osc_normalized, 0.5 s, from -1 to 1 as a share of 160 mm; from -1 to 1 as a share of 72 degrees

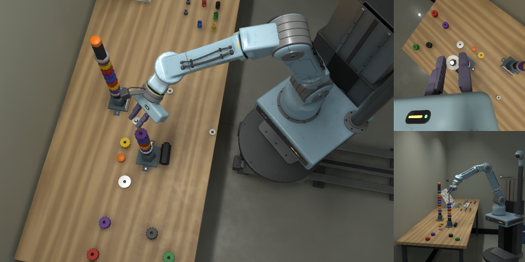R 629 -200 1080, 75 4 -66, 5 -100 0, 22. Base. Camera 760 268 2211, -21 -27 -94, -80 60 1

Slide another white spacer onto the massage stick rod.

[0.006, -0.002, -0.492, 0.000, 0.000, 0.000, 0.66, 0.000, 0.000, 0.000]
